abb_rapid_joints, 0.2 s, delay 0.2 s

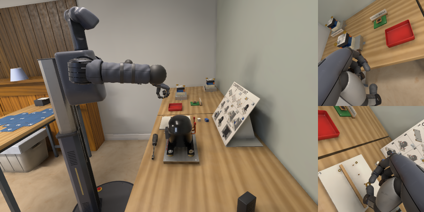R joints 82 10 -96 100 43 -81 88, 509 81 191, 0 1 -100, 99 15 1, 0, tips 18 34 107, 19 54 108, 6 44 64, -10 43 57, -22 41 52. L joints -22 62 35 116 65 -73 9, 429 480 231, 0 0 -100, -100 0 0, 17, tips 17 -24 107, 17 -70 108, 6 -43 74, -10 -40 66, -21 -39 59. Torso joints 766. Base. Camera 219 -1053 538, 20 92 -32, 97 -24 -8
T_ROB_R: MoveAbsJ [81.9,9.6,-95.8,100.2,43.3,-80.9,88.1], vmax, fine, tool0;
T_ROB_R: g_MoveTo 0.2;
T_ROB_R: Set_thumb [17.6,33.8,107.0];
T_ROB_R: Set_index [18.8,53.6,108.0];
T_ROB_R: Set_middle [6.2,44.4,64.3];
T_ROB_R: Set_ring [-10.5,42.7,57.1];
T_ROB_R: Set_little [-21.6,40.8,52.4];
T_ROB_L: MoveAbsJ [-21.8,62.0,35.2,116.1,64.9,-73.4,8.7], vmax, fine, tool0;
T_ROB_L: g_MoveTo 17.2;
T_ROB_L: Set_thumb [17.1,-24.4,106.6];
T_ROB_L: Set_index [17.2,-69.6,107.8];
T_ROB_L: Set_middle [6.3,-43.4,73.8];
T_ROB_L: Set_ring [-9.6,-40.4,65.8];
T_ROB_L: Set_little [-21.2,-38.5,59.3];
Set_torso [766.3];
Set_base [0.0,0.0,0.0];

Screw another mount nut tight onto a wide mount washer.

T_ROB_R: MoveAbsJ [82.8,23.1,-96.4,115.2,43.3,-88.4,96.8], vmax, fine, tool0;
T_ROB_R: Set_thumb [17.6,37.2,105.1];
T_ROB_R: Set_index [19.8,49.1,105.1];
T_ROB_R: Set_middle [6.1,44.5,64.4];
T_ROB_R: Set_ring [-10.6,42.4,57.0];
T_ROB_R: Set_little [-21.2,40.8,52.4];
T_ROB_L: MoveAbsJ [-21.8,62.1,35.3,116.2,64.8,-73.4,8.8], vmax, fine, tool0;
T_ROB_L: Set_thumb [17.2,-24.4,106.6];
T_ROB_L: Set_index [17.1,-69.7,107.7];
T_ROB_L: Set_middle [6.3,-43.5,73.9];
T_ROB_L: Set_ring [-9.6,-40.6,65.9];
T_ROB_L: Set_little [-20.9,-38.5,59.3];
